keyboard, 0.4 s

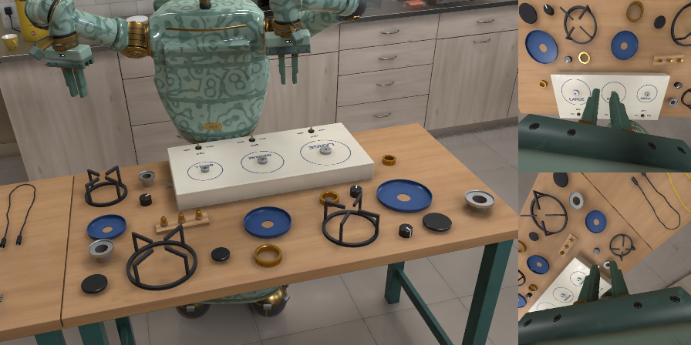R -487 552 1299, 4 100 -1, -94 4 35, 18. L 57 547 1327, 3 100 -1, -100 3 -1, 18. Base. Camera 947, -2 53 85, 100 4 0

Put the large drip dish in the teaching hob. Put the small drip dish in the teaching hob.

R> a5 f87 s20 k1 e9 l1 L> d98 f1 w2 q1 l1
